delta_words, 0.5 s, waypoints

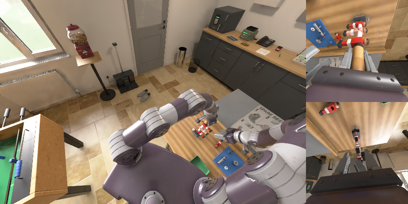R 454 715 258, -26 86 43, -87 -1 -50, 46. L 414 727 354, 34 94 5, -17 0 99, 31. Base. Camera 959, 0 80 60, 100 0 0

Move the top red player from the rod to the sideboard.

R right 1 L right 1 up 9 near 1 close 10
